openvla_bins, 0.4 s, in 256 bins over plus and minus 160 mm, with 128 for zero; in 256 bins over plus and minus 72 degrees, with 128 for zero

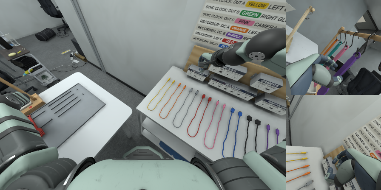R 299 -143 504, 2 43 90, 8 -90 42, 7, tips 15 25 90, 15 53 92, 6 36 62, -8 34 56. L -853 43 460, -85 -44 28, 53 -71 46, 26, tips 12 -21 104, 20 -59 105, 5 -59 106, -8 -34 56. Base. Head 0 55. Camera 618, 0 -57 -82

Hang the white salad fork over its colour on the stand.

128 128 128 128 128 128 22 128 128 128 128 128 128 128 128 128 128 128 128 147 158 126 116 142 121 83 128 128 128 128 128 128 128 128 128 128 128 128 128 128 128 128 128
